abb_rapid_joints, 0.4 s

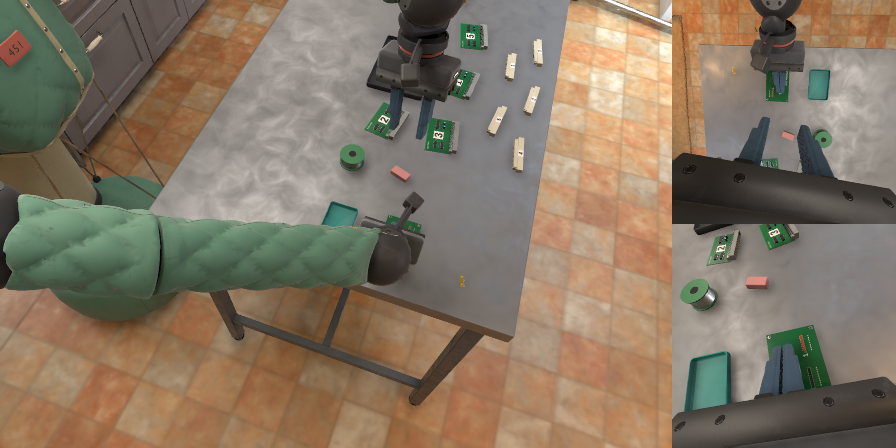R joints -65 146 38 79 -6 44 -87, 947 -214 34, 12 69 -72, 98 -17 0, 1. L joints 99 7 -79 61 97 -93 125, 932 -155 258, 3 -21 -98, -93 34 -10, 36. Torso joints 556. Camera 896 -697 830, -7 51 -86, 98 17 2
T_ROB_R: MoveAbsJ [-65.1,145.8,38.3,79.0,-6.4,43.9,-87.2], vmax, fine, tool0;
T_ROB_R: g_MoveTo 1.2;
T_ROB_L: MoveAbsJ [99.0,6.6,-79.4,60.8,97.3,-92.9,125.3], vmax, fine, tool0;
T_ROB_L: g_MoveTo 36.3;
Set_torso [556.5];

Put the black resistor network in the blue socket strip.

T_ROB_R: MoveAbsJ [-63.7,146.0,38.0,79.0,-6.2,44.8,-86.5], vmax, fine, tool0;
T_ROB_R: g_MoveTo 0.0;
T_ROB_L: MoveAbsJ [100.1,6.1,-79.0,59.6,97.9,-94.0,124.9], vmax, fine, tool0;
Set_torso [537.5];
